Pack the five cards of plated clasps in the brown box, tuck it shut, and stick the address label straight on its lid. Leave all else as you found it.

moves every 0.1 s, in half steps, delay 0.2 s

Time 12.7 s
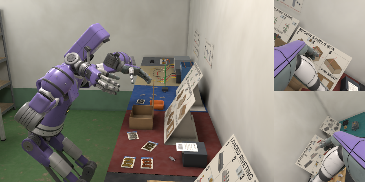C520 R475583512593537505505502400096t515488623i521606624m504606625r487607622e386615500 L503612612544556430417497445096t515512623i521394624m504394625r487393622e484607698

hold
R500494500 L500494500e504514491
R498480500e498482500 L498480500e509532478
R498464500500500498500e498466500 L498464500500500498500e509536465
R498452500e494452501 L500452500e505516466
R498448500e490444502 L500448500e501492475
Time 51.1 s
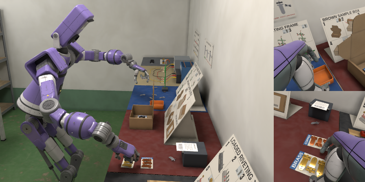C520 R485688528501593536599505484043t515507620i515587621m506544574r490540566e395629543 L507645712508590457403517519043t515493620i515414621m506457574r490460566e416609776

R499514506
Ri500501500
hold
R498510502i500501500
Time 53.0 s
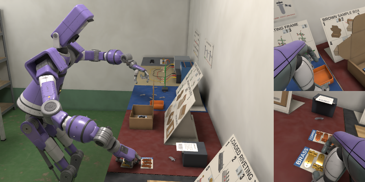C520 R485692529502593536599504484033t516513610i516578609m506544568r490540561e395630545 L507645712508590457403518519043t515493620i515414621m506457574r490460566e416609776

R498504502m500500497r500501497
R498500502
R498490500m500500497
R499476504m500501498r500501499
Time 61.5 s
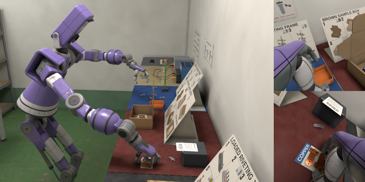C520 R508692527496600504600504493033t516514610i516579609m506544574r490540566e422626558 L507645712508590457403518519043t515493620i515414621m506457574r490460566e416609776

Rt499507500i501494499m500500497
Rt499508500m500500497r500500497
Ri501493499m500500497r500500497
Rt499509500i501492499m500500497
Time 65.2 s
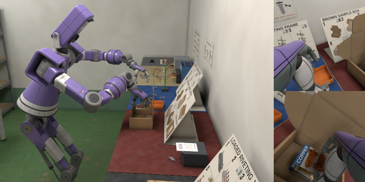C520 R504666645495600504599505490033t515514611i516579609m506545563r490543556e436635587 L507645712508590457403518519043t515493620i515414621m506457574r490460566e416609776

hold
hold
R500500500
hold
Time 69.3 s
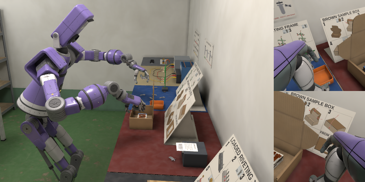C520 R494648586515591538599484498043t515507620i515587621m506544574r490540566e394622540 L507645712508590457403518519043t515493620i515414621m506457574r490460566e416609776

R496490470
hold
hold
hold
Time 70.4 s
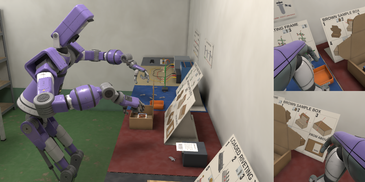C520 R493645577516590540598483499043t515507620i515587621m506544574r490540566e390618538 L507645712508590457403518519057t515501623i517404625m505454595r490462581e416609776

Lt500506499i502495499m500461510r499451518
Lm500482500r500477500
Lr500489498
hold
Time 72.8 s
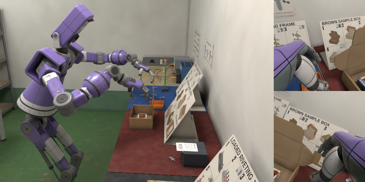C520 R501626608521595522598480494045t515519625i521581626m504576625r487576622e419620552 L517639701500582443402510515044t515480625i521419626m504423625r488422622e428615767

R535454598480508499500t500502500i500494500m500498500 L529490465483496509500i500505500m500503500r500503500
R543458597482508499500t500503499i500499499 L528496459483498509500t500497500i500501500m500501500
R548472594484506498500t499500500i500499500m500499500 L524500460485498508500t500501500i500501500m500501500r500501500
R556488589483506496500t500501500i500499500 L520504461489498508500t500499500i500501500
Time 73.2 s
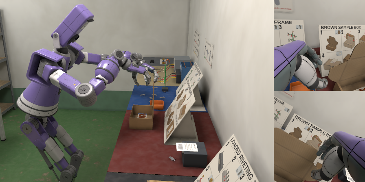C520 R509615629523597506597478491036t515522624i521572625m504572625r487572622e439612572 L523637692495574433401504512036t515478625i521427626m504428625r488427622e435617760

R549506570490504498500 L514506470491498505500m500501500
R537520543496500499500t500501500 L509504478492498503500t500499500i500501500r500501500
R521520521 L506502487
R509510505 L503500493
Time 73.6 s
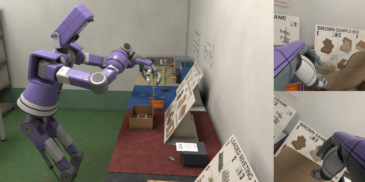C520 R518615643523597498597477490034t515522624i521572625m504571625r487572622e448607589 L526637686493569428401501511034t515478625i521428626m504428625r488428622e439620755

R502502500
hold
Rt500501500i500499500m500499500r500498500
R502508500t500505500i500495500m500495500r500494500
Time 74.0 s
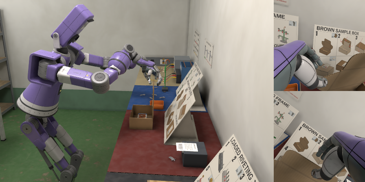C520 R520616645524597498597476490034t515522624i521571625m504571625r487572622e448608590 L527637685493568427401501510034t515478625i521428626m504429625r488429622e440620754

R504518499
R506524499t500505500i500495500m500495500r500494500
R506524499t500504500i500495500m500495500r500494500e497506494
R506522499t500504500i500495500m500495500r500494500
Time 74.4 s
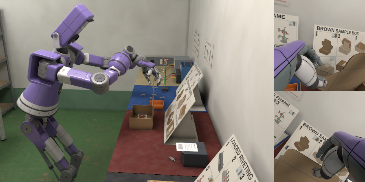C520 R521620645524597498597476490025t515527624i521567625m504567625r487566622e447609590 L527637685493568427401501510034t515478625i521428626m504429625r488429622e440620755

R506522499t500504500i500495500m500495500r500494500
R506522499t500504500i500494500m500495500r500494500
R506520499t500504500i500495500m500495500r500494500
R504516499t500505500i500494500m500495500r500494500
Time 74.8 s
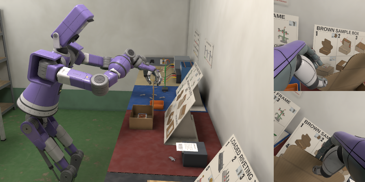C520 R522624644524597498597476490014t515532624i521561626m504561625r487559622e447611589 L527637685493568427401501510034t515478625i521428626m504429625r488429622e440620755

Rt500505500i500494500m500495500r500494500
R500504500t500505500i500494500m500495500
Rt500505500i500495500m500495500
Rt500506498i500496498m500498499r500497499
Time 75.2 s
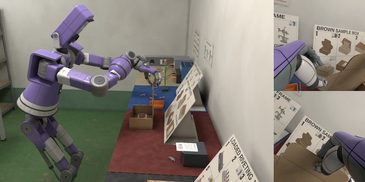C520 R522627644524597498597476490002t515537625i521553626m504554626r487553623e447612589 L527637685493568427401501510034t515478625i521428626m504429625r488429622e440620755

R500502500t501516493i499491495m500497497r501495498
Rt503526488i499486493m500494496r501494497
Rt503527487i499486493m500494496
Rt503526488i499485493
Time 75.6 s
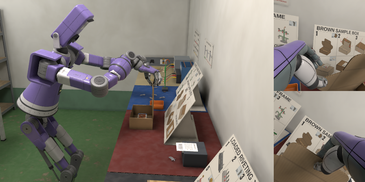C520 R522627644524597498597476490000t515539624i521551625m504552624r487552622e447612589 L527637685493568427401501510034t515478625i521428626m504429625r488429622e440620755

R494502501499502492500m501494497
R486504502499502482500
R478508503498500472500
R472510502497500466500
R470514502497500464500
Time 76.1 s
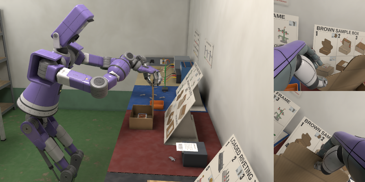C520 R521627644532595497594468490000t516539624i522551625m504552624r487553622e445616586 L527637685493568427401501510034t515478625i521428626m504429625r488429622e440620755

R470518504496502462500e478534475
R472522504496502462500
R474526504496500462500
R478532503497500464500t503524489r502492497
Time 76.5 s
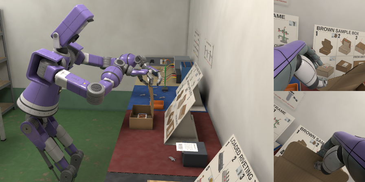C520 R515628645560580493579439492000t516540623i523552625m505553625r487553622e440623581 L527637685493568427401501510034t515478625i521428626m504429625r488429622e440620755

R482538503497500464500
R484544502497500464500t503524489r501494497
R486546502497500464500e475538498
R490546501497500464500e480532503
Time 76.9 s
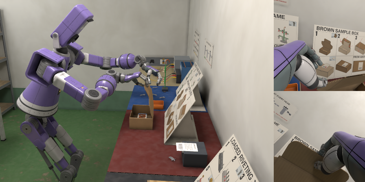C520 R510631645580559492558419494000t516541623i523553625m505554625r487554623e434631578 L526637685493568427401501510034t515478625i521428626m504429625r488429622e440620755

R494542501497500464500e483532507
R496542503496500462500e484532513 Le501494504
R500540502496500462500t503525488r501496498e487528520
R500534502497500468500e491522522
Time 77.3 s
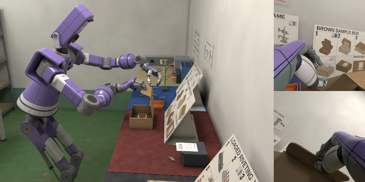C520 R508636646592537491537407496000t516540623i523553625m505553625r487553622e431638579 L527638685493568427401500510034t515478625i521428626m504429625r488429622e440619755

R500532502498500474500e495518521
R500522502498500484500
hold
Rr500497499
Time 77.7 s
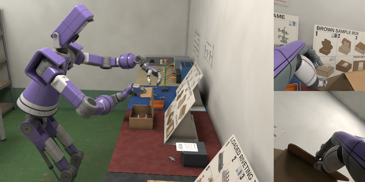C520 R508641646598514490514401498000t516540623i523553625m505553625r487553622e430641583 L527637685493568427401501510034t515478625i521428626m504429625r488429622e440619755

R502508502500500502500
hold
Rt503524489i497486494m500494497
R504504501501500508500t501511496i498494498m500497499r500499500
R504498501500500516500t500499500i501500500m500501500r501500500
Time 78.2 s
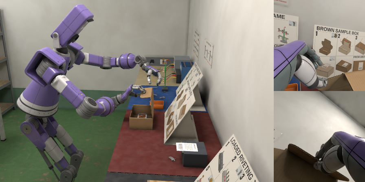C520 R508641646599513490513401498000t515540623i522553625m504554625r487553622e430641583 L527637685493568427401501510034t515478625i521428626m504429625r488429622e440619755

R504490499502500524500i501501500r500501500
R506480499503500534500t500499500i501502500m500502500r500502500
R508474501504500538500t500498500m500502500r500503499
R510472500504500538500t500496500i500503500m500504500r500504500e515474490
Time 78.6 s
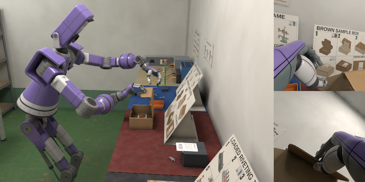C520 R509639646595529490529404497002t515538624i523555626m504555625r487555622e430639580 L527637685493568427401501510034t515478625i521428626m504429625r488429622e440619755

R512472498504500538500t500490500i500511499m500510500r500511499e519470493
R516472498504500538500t500486500i500515498m500515499r501510500e522468497
R502462500503500534500i500518498m500512500r501509499e520468499
R480448501502500530500i498508500r500508500e518468501
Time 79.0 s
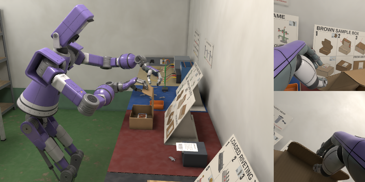C520 R511633645581557492557418494026t515527624i523568624m504568624r488566622e433633579 L527637685493568427401501510034t515478625i521428626m504429625r488429622e440619755

R467442485508498525500i498501501e507468481
R465444459518494524500e491470453
R477460443524490523500t500499501r500501500e474474433
R490478437526488522500
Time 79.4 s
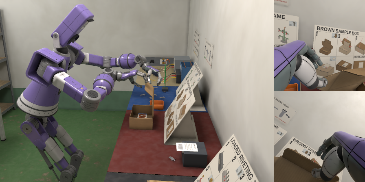C520 R505623642571571498570429490034t515523624i521572625m504572625r487572621e435626574 L527637685493568427401501510034t515478625i521428626m504429625r488429622e440619755

R503494437528488522500
R507504438528488522500
R507508440526490522500
R509508438528490524500
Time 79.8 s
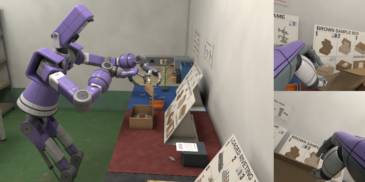C520 R504621629558579519582444484035t515522625i521571625m504572625r487572621e425623559 L527637685493568427401501510034t515478625i521428626m504429625r488429622e440619755

R511512440528488524500e452476449
R514516443528488522500e457476458
R518518445528490522500
R522520446528490522500
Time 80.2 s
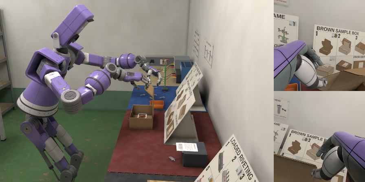C520 R505624617541582540591463482035t515522625i521571625m504572625r487572621e415618549 L527637685493568427401501510034t515478625i521428626m504429625r488429622e440619755

R526522447526488522500
R529524449528488522500
R532528455528490522500
R536534458526490522500
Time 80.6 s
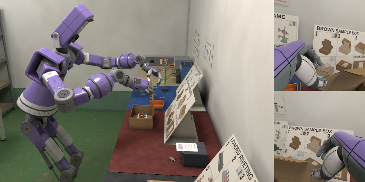C520 R511629605521576561598485485035t515522625i521571625m504572625r487572621e412616546 L527637685493568427401501510034t515478625i521428626m504429625r488429622e440619755

R536538470521492517500
R530544485514494512500
R518534497507498507500
R508514501502500502500
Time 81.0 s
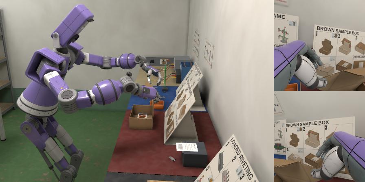C520 R517637600508568572599498490035t515522625i521571625m504572625r487572621e417619550 L527637685493568427401501510034t515478625i521428626m504429625r488429622e440619755

hold
R500500500
Rt500502499r500499500 Lt500498500i500502500m500501500r500501500
R501506506t500506499i500496500m500496500r500495500 L499506494t500495500i500505500m500505500r500505500
R502514514t500505500 L498514486t500495500i500505500
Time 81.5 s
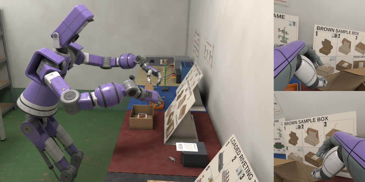C520 R518638600509568573599498490035t515522625i521571625m504572625r487572621e417620551 L527637685493568427401501510034t515478625i521428626m504429625r488429622e440619755

R501518520i500496500m500496500r500495500 L497520482500500498500t500495500i500506500m500505500r500505500
R501520522t500503500i500496500m500496500r500495500 L497520480t500495500i500506500m500505500r500505500
R503520522t500504500i500496500m500496500r500495500 L497520478t500495500i500506500m500505500r500505500
R503520522t500504500i500496500m500496500r500495500 L497520478t500495500i500506500m500505500r500505500
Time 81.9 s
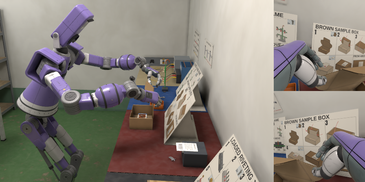C520 R518640603509568573599498490025t515527624i521567625m504568625r487567621e418621552 L526640682493568427401501510023t515472625i521435626m504434625r488434622e440621754

R503520520t500504500i500496500m500496500r500495500 L497520480t500495500i500506500m500505500r500505500
R501518520t500504500i500496500m500496500r500495500 L499518482t500495500i500506500m500505500r500505500
R502512514t499504500i500496500m500496500r500495500 L498512486t500495500i500506500m500505500r500505500
R501506506t499504500i500496500m500496500r500495500 L499506492t500495500i500506500m500505500r500505500
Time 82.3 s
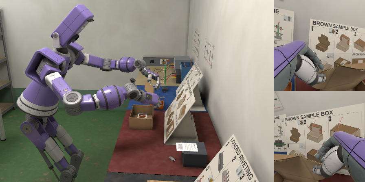C520 R519645608509568573599498489015t516532624i521562625m504562625r487560622e419624554 L526645677494568427401501510008t515465625i521443626m504441625r488441622e440623752

R500504502t500504500i500496500m500496500r500495500 Lt500495500i500502500m500505500r500505500
Rt500504500i500495500m500496500r500495500 L500502498t500495500m500505500r500505500
R500502502t500505500i500495500m500496500r500496500 Lt500492497i500507498m500501499r500507500
Rt500505500i500495500m500496500r500499500 Lt502482492i499513495m500503497r500503499
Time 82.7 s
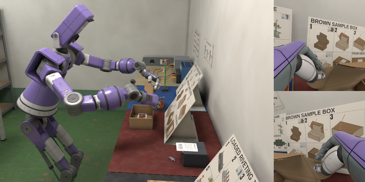C520 R519646609509568573599498489006t515536624i521558625m504558625r487554622e419624555 L526646676494568427401501510001t515462625i521446626m504446626r488446622e440623752

Rt500499500i500495500m500496500 Lt503472486i498519492m500506496r501505498
Rt500499499i500499500m500496500 Lt503472486r501505497
Rt501510497i500495498m500499499r500498499 Lt503472487r501504498
Rt502523492i499491496m500498498r501497499
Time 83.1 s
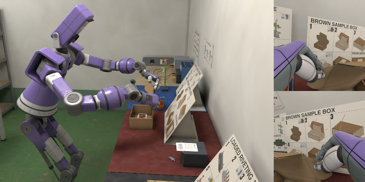C520 R519646610509568573599498489001t515537625i521553626m504553625r487553622e419624555 L526646676494568427401501510000t516460624i523448626m504448624r488449622e440623752

Rt504532486i499486493m500495496r501496498
Rt504529487i499485493 Li494517492
R500500500m500493497r501495498
Rt503528487
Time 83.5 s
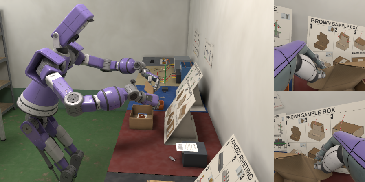C520 R519646610509568573599498490000t515540624i523553625m504553624r488553622e419624555 L526646676494568427401501510000t517461624i524449626m504448624r488449622e440623752

hold
Ri494485493
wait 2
R496500503503510504500i492484492m501495497 L496502501499490504500
R490500503505520505500e487492484 L492502499497480507500
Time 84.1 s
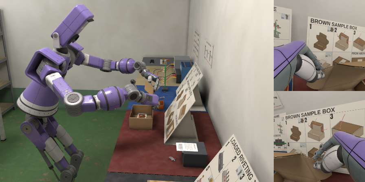C520 R519646609509568572599498489000t517540625i528551625m504552624r488552622e419624555 L526646676494568427401502510000t515460624i519448626m504448624r488449622e440623752

R486500504505528509500 L488502500498472510500
R485500506506534511500 L486504498498466512500
R487502506506536511500 L486504498498462512500
R487502506506536513500 L483504496496462515500
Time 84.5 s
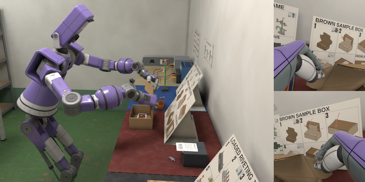C520 R517646610517567572596504473000t515540624i522552625m505553624r488553622e416623551 L524646676502567426400496494000t514460624i519448626m504448624r488448622e438624754

R487502508508536513500t504528487i498485493r501494497 L485504496494464515500
R487502508510538511500 L485504496494464513500
R485502508510538511500 L485504496492462511500
R485502508512538510500 L483504494490462512500i501516493m501504499r501506497e502514488
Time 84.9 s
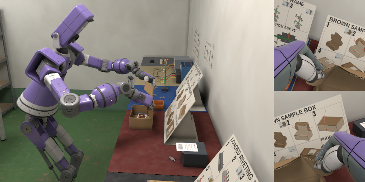C520 R515646611531565569585514449000t515540624i523552625m505553624r488554622e415626552 L521646675516566426406487468000t514461624i519449625m504448624r488447622e437626754

R487504510513536508500 L485504494490464512500
R487504510515536506500 L485506494487464510500
R487504510515536506500 L485506492485464510500
R487504510515536506500t505530486r500494497 L485506492485464510500t505470486i503514494m500504498r500505498
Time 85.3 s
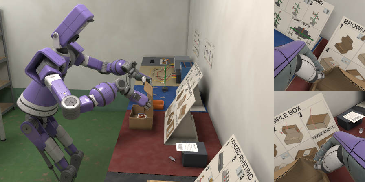C520 R512647613547561563565524428000t515539625i523550625m505553624r488555622e416630555 L518646674534562429422476443000t514462625i517450625m504448625r488447622e437630751

R486506512517536506500e510520523 L484508490485464508500
R486506512519536503500e510520525 L484508490483464507500
R486508514520536501500 L484510488481466505500
R486508514522534499500t508532485i497490495 L484510486478466501500t508468485i502511495r501507497
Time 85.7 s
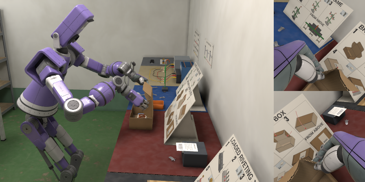C520 R510647614562556555543534416000t513538625i523549624m505554625r487557622e418635560 L516647673549556434441466427000t512464625i517451625m504447625r487445622e438635745

R488510516521532495500 L484512486478466499500
R489512518523534492500i498492496r501491496e494544541 L483512484475466498500
R487512518525532490500t510533485i499494497m500493497r501491496e486560557 L483512484475468496500e476556449
R487514518525530488500e475568564 L485514484475470494500t509466485i502509496m500505498r501508496e462570439
